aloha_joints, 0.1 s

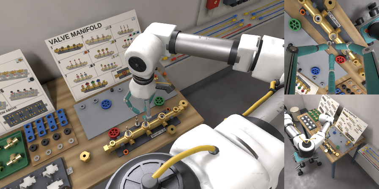R joints 67 81 -78 123 -100 80 105, 358 -318 147, 4 3 -100, -45 89 0, 22, tips 0 -17 199, 15 9 199, -15 9 200. Torso joints 509. Base. Camera 9 -193 769, 55 -20 -81, -38 -92 -3
[1.168, 1.421, -1.361, 2.144, -1.739, 1.397, 1.836, 0.12, 0.000, -0.017, 0.199, 0.015, 0.009, 0.199, -0.015, 0.009, 0.200, 0.509, 0.000, 0.000, 0.000]

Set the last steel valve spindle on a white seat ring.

[1.174, 1.292, -1.405, 2.048, -1.775, 1.426, 1.900, 0.12, 0.000, -0.017, 0.199, 0.015, 0.009, 0.199, -0.015, 0.009, 0.199, 0.511, 0.000, 0.000, 0.000]
